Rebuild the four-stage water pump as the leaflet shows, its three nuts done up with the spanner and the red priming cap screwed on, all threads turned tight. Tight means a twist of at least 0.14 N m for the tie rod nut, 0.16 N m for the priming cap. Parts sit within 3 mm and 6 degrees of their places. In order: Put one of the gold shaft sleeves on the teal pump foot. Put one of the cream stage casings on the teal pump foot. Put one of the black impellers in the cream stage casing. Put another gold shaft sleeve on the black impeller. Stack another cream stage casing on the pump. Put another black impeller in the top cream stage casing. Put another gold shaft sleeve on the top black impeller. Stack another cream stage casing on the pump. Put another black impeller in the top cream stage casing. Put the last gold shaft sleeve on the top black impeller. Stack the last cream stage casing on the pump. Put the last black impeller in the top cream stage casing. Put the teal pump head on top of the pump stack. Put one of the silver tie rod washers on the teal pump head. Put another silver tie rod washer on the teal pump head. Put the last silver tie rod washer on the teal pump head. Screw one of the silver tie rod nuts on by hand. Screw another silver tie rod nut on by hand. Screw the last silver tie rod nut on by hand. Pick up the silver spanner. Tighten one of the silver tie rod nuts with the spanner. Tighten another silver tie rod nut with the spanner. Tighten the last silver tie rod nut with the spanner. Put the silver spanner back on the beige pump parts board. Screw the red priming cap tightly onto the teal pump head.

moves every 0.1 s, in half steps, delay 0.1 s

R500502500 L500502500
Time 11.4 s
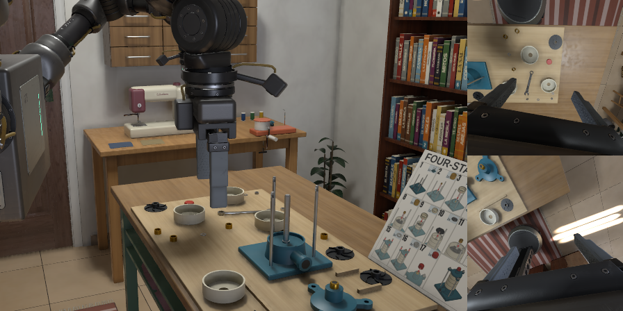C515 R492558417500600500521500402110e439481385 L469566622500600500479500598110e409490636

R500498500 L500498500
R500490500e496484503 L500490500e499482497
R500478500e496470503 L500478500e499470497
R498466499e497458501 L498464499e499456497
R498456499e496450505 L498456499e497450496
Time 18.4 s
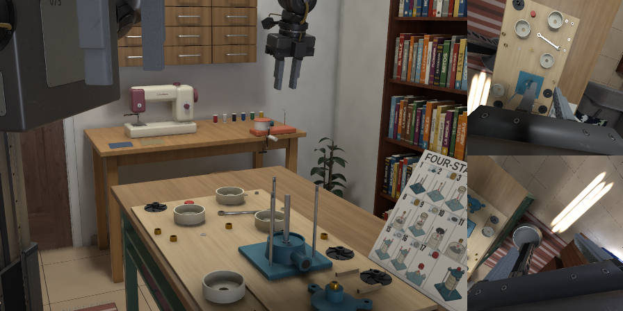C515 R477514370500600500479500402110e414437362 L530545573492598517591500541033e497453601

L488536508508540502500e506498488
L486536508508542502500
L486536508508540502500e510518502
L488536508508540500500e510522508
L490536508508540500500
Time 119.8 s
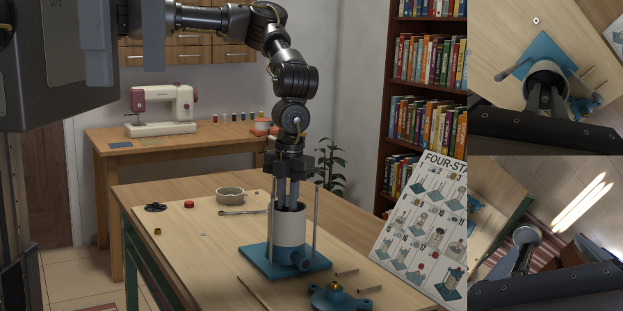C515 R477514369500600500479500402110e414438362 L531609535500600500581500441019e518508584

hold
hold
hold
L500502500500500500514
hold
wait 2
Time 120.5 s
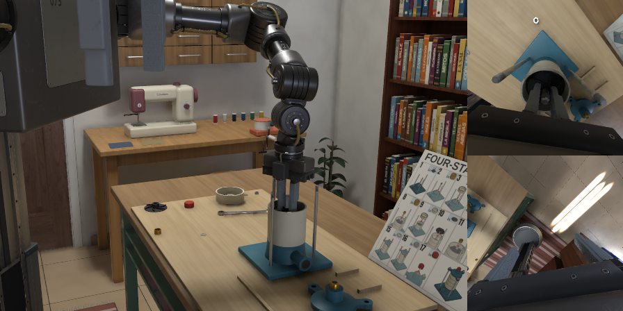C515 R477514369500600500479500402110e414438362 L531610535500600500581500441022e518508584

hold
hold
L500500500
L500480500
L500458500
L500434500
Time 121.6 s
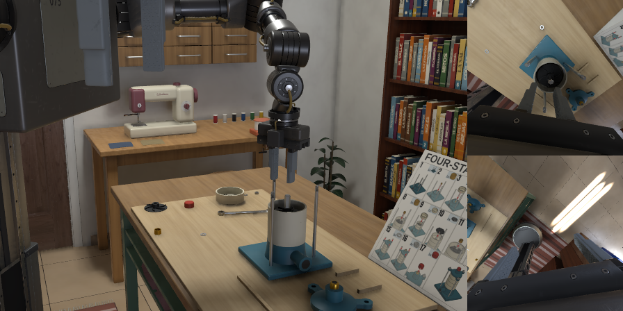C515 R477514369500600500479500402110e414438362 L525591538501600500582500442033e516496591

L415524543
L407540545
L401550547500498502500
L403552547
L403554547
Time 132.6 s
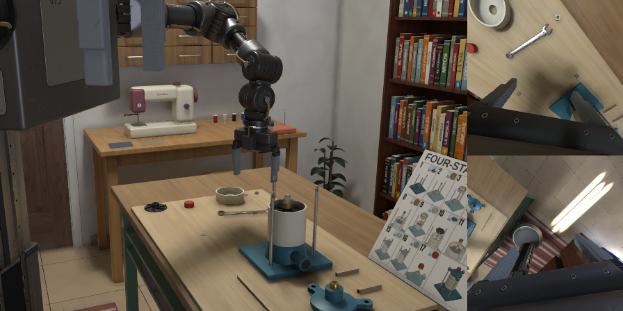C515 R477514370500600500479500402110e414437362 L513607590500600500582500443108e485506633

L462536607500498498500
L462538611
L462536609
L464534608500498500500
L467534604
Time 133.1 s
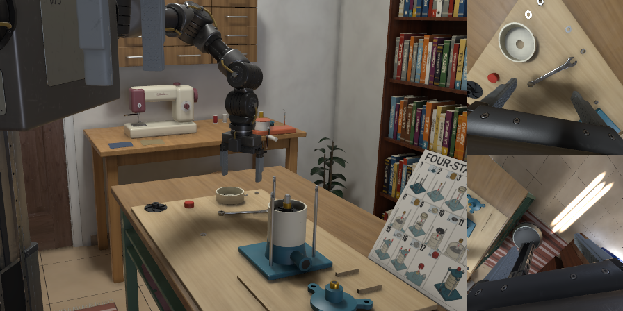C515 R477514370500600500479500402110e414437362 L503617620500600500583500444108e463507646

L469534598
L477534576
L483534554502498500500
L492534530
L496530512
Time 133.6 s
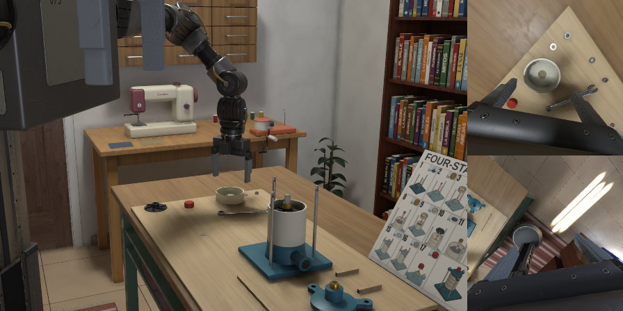C515 R477514370501600500479500402110e414437362 L497624639500600500583500445108e459508647

L500520502
hold
hold
hold
L498518500
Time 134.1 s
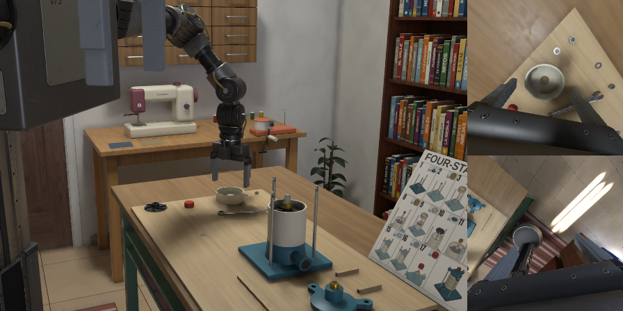C515 R477514370500600500479500402110e414437362 L496628641500600500584500445108e460509646

L498536498
L498552498
L500554500e514528490
L500544502
L498530502
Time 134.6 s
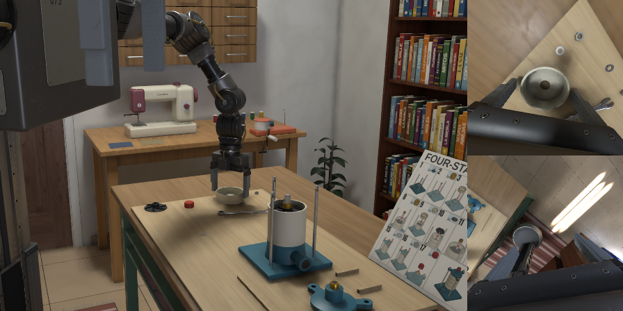C515 R477514370500600500479500402110e414438362 L496638641499600500584501445108e465516644

hold
L498506500
hold
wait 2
L500504500500500500478
hold
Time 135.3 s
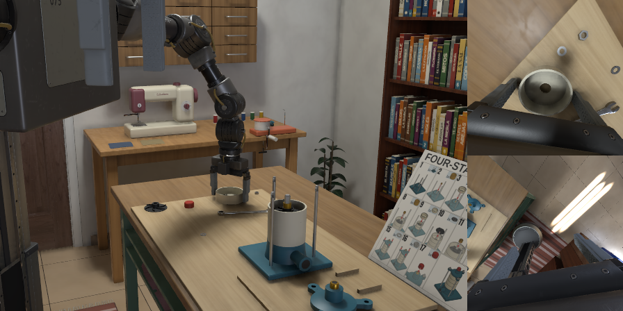C515 R477514369500600500479500402110e414438362 L496640641500600500584500445108e466517643

L500502500
hold
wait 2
L500502500500500500496
hold
L500492498
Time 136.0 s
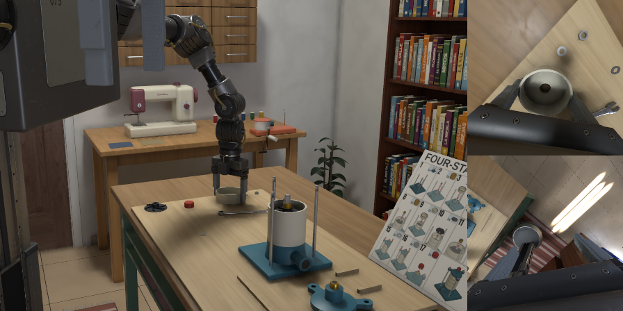C515 R477514370500600500479500402110e414438362 L496640641500600500584500445088e466517643

L502474494
L506458482
L511456462
L519454442
L525452424
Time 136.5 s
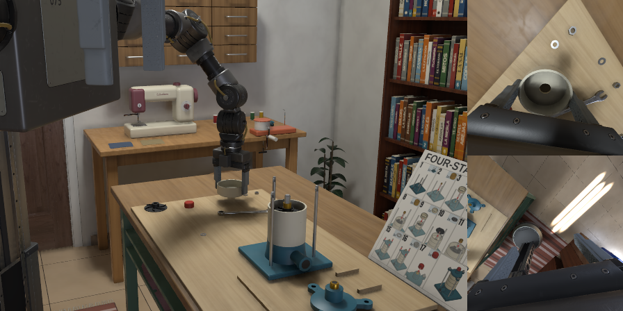C515 R477514370500600500479500402110e414438362 L498632635500600500584500445088e463513645

L529446414500502500500
L531444408
L529444408
L529444406498502500500
L531442406e544488479
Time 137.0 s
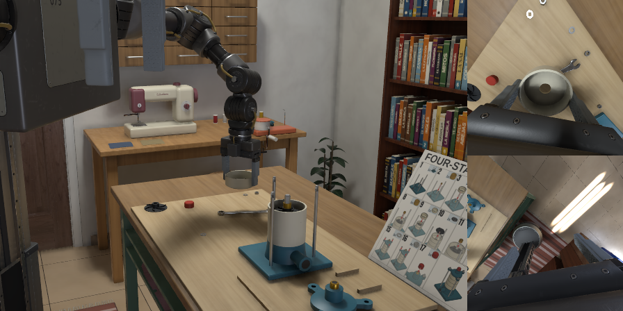C515 R477514370500600500479500402110e414438362 L505617614500600500583500445088e467510644

L531442406e552486473
L531444408500502502500e560484467
L531442406e567482459
L531442408
L529442406
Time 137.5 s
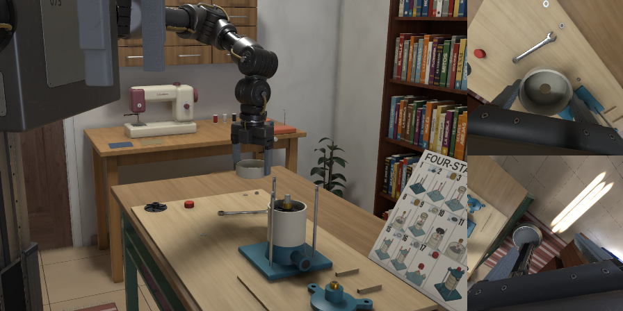C515 R477514370500600500479500402110e414438362 L512602591500600500582500443088e480508636

L529448406500502500500e573468441
Re498494504 L531452402e577450429
L533462400e577444419
L535470396
L536482392500502502500
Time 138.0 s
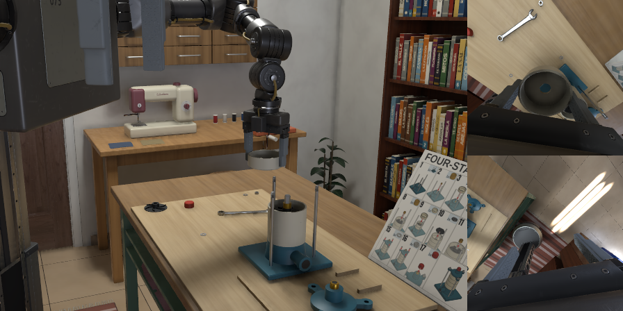C515 R477514370500600500479500402110e414438362 L521589564500600500582500443088e502498616

L536492390
L533500396500502500500
L529504408
L525512424
L517528446e523504448
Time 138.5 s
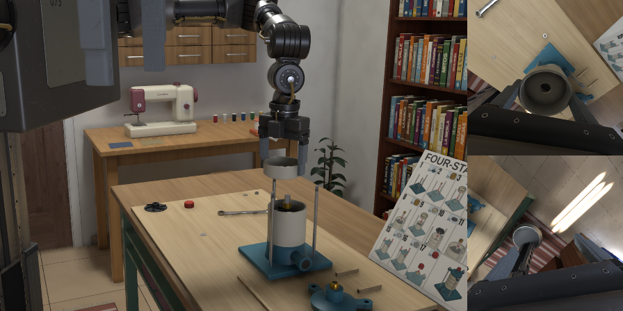C515 R477514369500600500479500402110e414438362 L529588541500600500581501442088e514497597

L510538468
L504536486
L502524498
L500512502
hold
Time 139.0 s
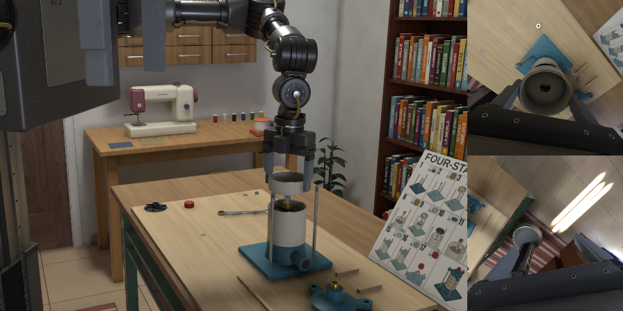C515 R477514370500600500479500402110e414437362 L531595535500600500581500442088e517501588

hold
hold
L500510498
L500520498
L500524500
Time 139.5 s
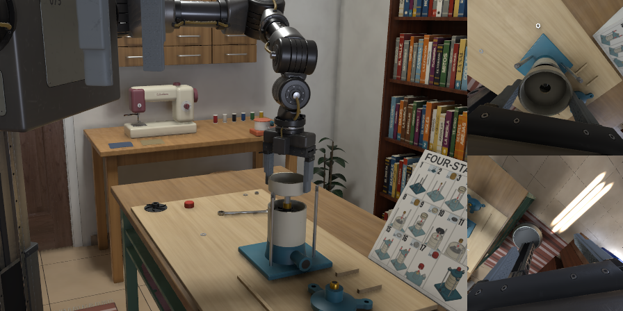C515 R477514369500600500479500402110e414437362 L530597535500600500581500442088e517503587

L500524500
L500530500
L498536500
L500534500
L500526500
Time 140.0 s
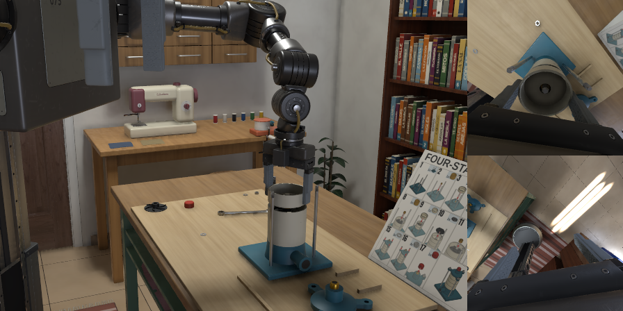C515 R477514369500600500479500402110e414437362 L530603535500600500581500442088e517506587

hold
hold
hold
L500502500500500500511
hold
hold
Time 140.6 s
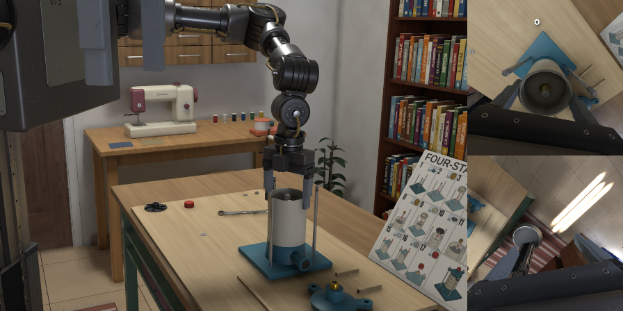C515 R477514370500600500479500402110e414437362 L530606535500600500581500442093e517509586

hold
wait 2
L500488500
L500464500
L500448500
L500448500
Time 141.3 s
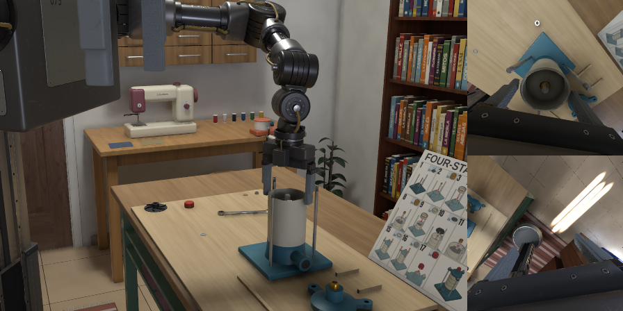C515 R477514370500600500479500402110e414437362 L531599535500600500581500442099e517505587

L498466500
L500484500
hold
hold
hold
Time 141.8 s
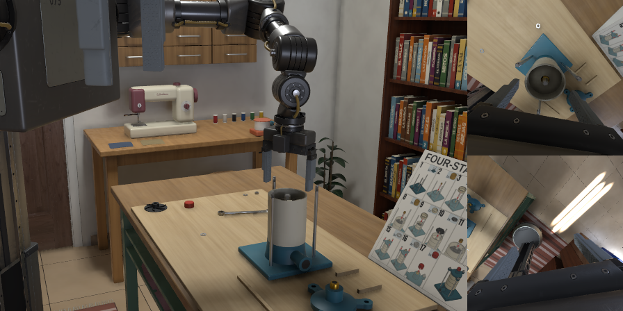C515 R477514369500600500479500402110e414437362 L531595535500600500581500442099e517502588

L494488506500500500460
L486474512500498500460
L472476526500496500460
L457492541500494500460e481484546
L441510559500492500460e473496562
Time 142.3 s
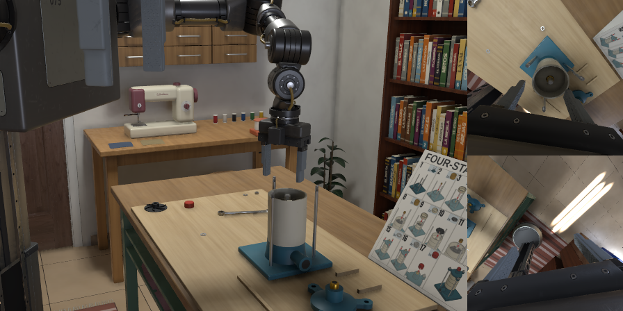C515 R477514369500600500479500402110e414437362 L527590538500600500582500443070e516499591

L429520571500490500474e465506574
L419530579500488500500e459514579
L417536581500486500500e453516581
L417540579500486502500
L417540579500488502500
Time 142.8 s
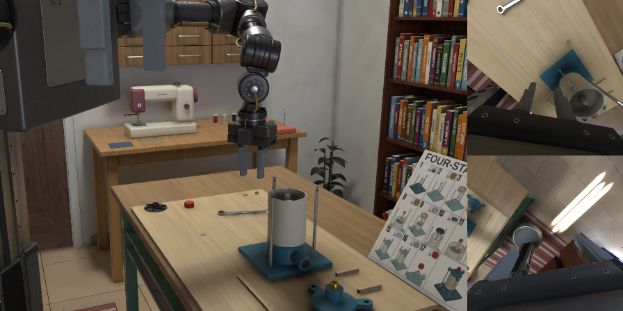C515 R477514370500600500479500402110e414437362 L509596556501600500588499452036e507502609

L417540579500488500500
L417540579500488500500
L417538581500486500500
L419538579500486500500
L419538579500488500500
